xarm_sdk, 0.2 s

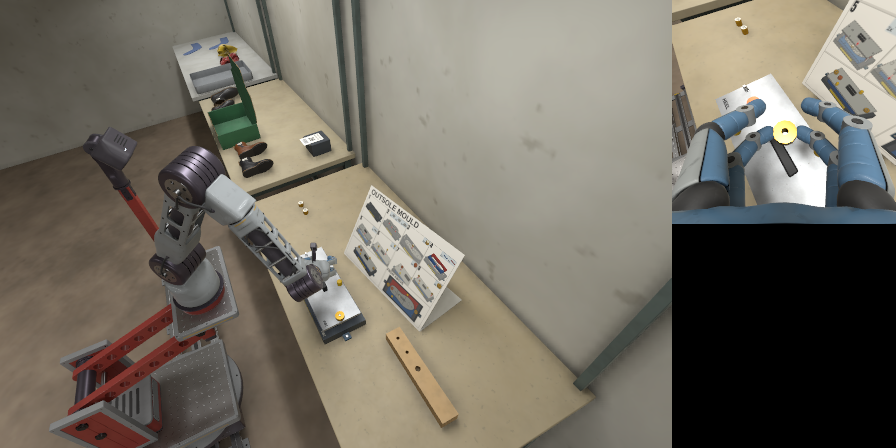R 706 -146 140, 38 67 -64, 87 -49 0, 38, tips 18 -27 147, 18 27 147, -18 21 146, -18 -19 147. Base. Camera 539 -878 1035, 22 68 -69, 91 -41 -11
arm.set_servo_cartesian([705.6, -145.8, 139.6, 179.9, -50.5, 60.6])
arm.set_gripper_position(259)
arm.move_thumb(18.3, -27.3, 146.8)
arm.move_index(18.4, 27.1, 146.5)
arm.move_middle(-18.4, 20.9, 146.3)
arm.move_ring(-18.4, -19.1, 146.7)
base.move(0.0, 0.0, 0.0)

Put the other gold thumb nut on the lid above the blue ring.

arm.set_servo_cartesian([690.0, -79.7, 139.0, 180.2, -53.0, 69.9])
arm.move_thumb(18.3, -27.4, 146.8)
arm.move_index(18.4, 27.2, 146.5)
arm.move_middle(-18.4, 15.8, 145.2)
arm.move_ring(-18.4, -12.5, 144.9)
base.move(0.0, 0.1, 0.0)
